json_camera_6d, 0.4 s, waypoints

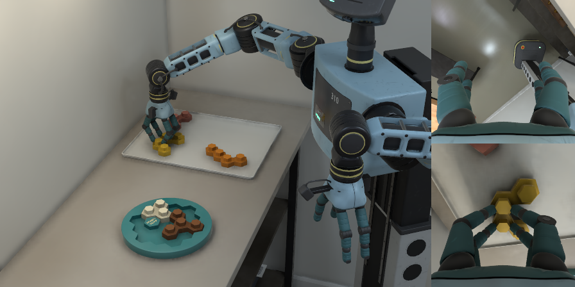R -171 -21 2271, 1 86 51, 87 24 -43, 21, tips 18 -18 130, 19 19 130, -19 19 131, -19 -20 131. L 240 172 1379, 2 86 51, -29 -48 82, 112, tips 19 66 131, 19 -66 131, -19 -66 131, -19 66 131. Base. Camera 1174, -1 -86 -51
{"right": {"position": [-0.171, -0.021, 2.271], "rotation": [0.490, -0.452, 0.745, 0.872, 0.240, -0.427], "gripper": 0.021, "thumb": [0.018, -0.018, 0.130], "index": [0.019, 0.019, 0.130], "middle": [-0.019, 0.019, 0.131], "ring": [-0.019, -0.020, 0.131]}, "left": {"position": [0.240, 0.172, 1.379], "rotation": [-0.956, 0.163, -0.244, -0.293, -0.485, 0.824], "gripper": 0.112, "thumb": [0.019, 0.066, 0.131], "index": [0.019, -0.066, 0.131], "middle": [-0.019, -0.066, 0.131], "ring": [-0.019, 0.066, 0.131]}, "base": [0.000, 0.000, 0.000]}

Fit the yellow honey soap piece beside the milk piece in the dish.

{"right": {"position": [-0.172, -0.045, 2.223], "rotation": [0.384, -0.478, 0.790, 0.923, 0.185, -0.337], "gripper": 0.006, "thumb": [0.019, -0.014, 0.129], "index": [0.019, 0.012, 0.128], "middle": [-0.019, 0.010, 0.128], "ring": [-0.019, -0.010, 0.128]}, "left": {"position": [0.240, 0.172, 1.379], "rotation": [-0.956, 0.162, -0.244, -0.293, -0.485, 0.824], "gripper": 0.112, "thumb": [0.019, 0.066, 0.131], "index": [0.019, -0.066, 0.131], "middle": [-0.019, -0.066, 0.131], "ring": [-0.019, 0.066, 0.131]}, "base": [0.000, 0.000, 0.000]}
